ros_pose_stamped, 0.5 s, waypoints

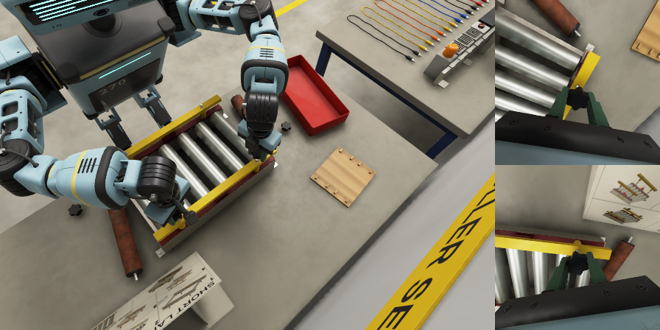R 615 -144 975, 0 -1 -100, 35 -94 1, 33. L 614 143 975, 0 1 -100, 97 24 0, 33. Base. Camera 922 -191 1716, -35 34 -87, 65 76 3
right_pose: {position: {x: 0.6151, y: -0.1440, z: 0.9750}, orientation: {x: 0.984, y: 0.179, z: -0.001, w: 0.003}}
right_gripper: {position: 0.0334}
left_pose: {position: {x: 0.6144, y: 0.1434, z: 0.9749}, orientation: {x: -0.616, y: -0.788, z: -0.003, w: 0.000}}
left_gripper: {position: 0.0334}
base: {forward: 0.0000, left: 0.0000, turn_left: 0.000}

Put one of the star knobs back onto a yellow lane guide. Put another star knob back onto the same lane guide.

right_pose: {position: {x: 0.6142, y: -0.1444, z: 0.9486}, orientation: {x: 0.984, y: 0.179, z: -0.002, w: 0.005}}
right_gripper: {position: 0.0234}
left_pose: {position: {x: 0.6146, y: 0.1444, z: 0.9488}, orientation: {x: -0.616, y: -0.788, z: -0.003, w: 0.000}}
left_gripper: {position: 0.0234}
base: {forward: 0.0001, left: 0.0000, turn_left: 0.000}
